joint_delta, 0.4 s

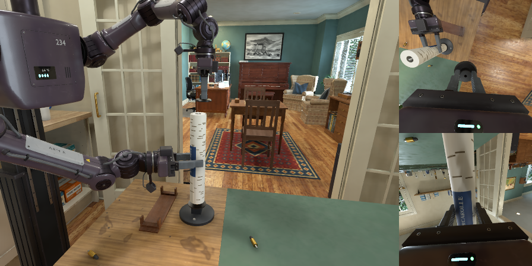R joints 55 23 -109 81 49 -21 62, 612 58 196, 85 52 -1, -52 85 0, 47. L joints 127 22 -129 75 -78 39 155, 579 203 376, -1 0 -100, -34 94 0, 27. Torso joints 861. Base. Camera 842 -543 473, -34 90 -29, 94 35 1

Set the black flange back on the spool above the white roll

R491490496480507507505494 L501500500500500501500473 B500500500
